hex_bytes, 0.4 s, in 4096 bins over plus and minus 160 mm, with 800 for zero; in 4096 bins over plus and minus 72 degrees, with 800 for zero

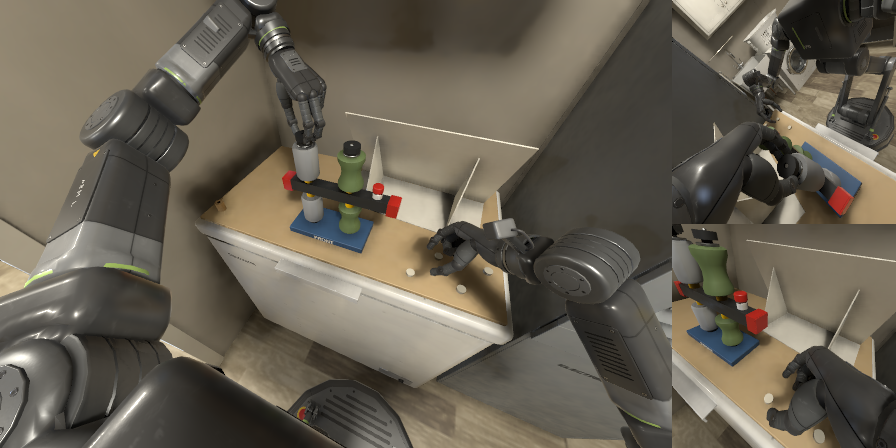R 196 398 267, -50 87 8, 15 0 99, 32, tips 16 15 124, 15 79 125, 6 43 74, -10 40 66, -22 39 59. L -76 215 462, 1 100 0, -70 0 71, 29, tips 16 -26 124, 24 -70 125, 6 -70 125, -10 -43 56, -22 -42 51. Base. Head 23 44. Camera 1356, -2 74 68, 100 2 0

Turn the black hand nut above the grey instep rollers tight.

7FF804801800800800AB88008008008008008008008008008008008008008008008097F87FE7FB811525A4380F8708157FF7A480D8057A3815802811802800800800800800800800800
